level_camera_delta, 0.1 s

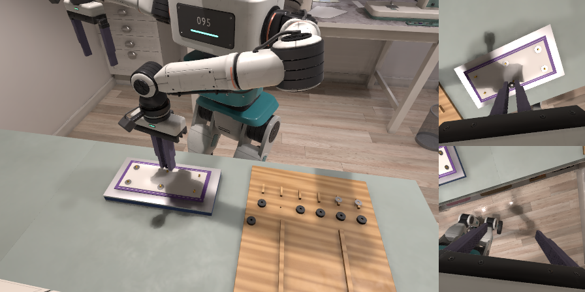R -402 357 843, 0 100 0, -82 0 57, 128. L -146 521 500, 1 100 0, -90 1 43, 16. Base. Camera 587, 0 67 74, 100 0 0

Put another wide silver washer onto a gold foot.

R500500500500500500500 L495511499500500501495 B500500500
